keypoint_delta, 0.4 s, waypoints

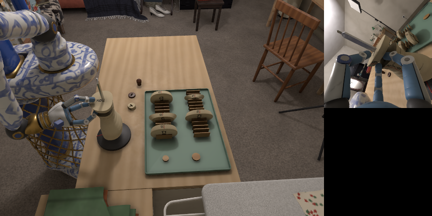R -254 581 525, 91 -1 41, 0 100 1, 29, tips 0 -27 146, 17 12 144, -17 12 145. Base. Camera 803, 0 75 66, 100 0 0

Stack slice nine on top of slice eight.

R497500499499491500500509500t500500501i507502503m493503502 B500500500
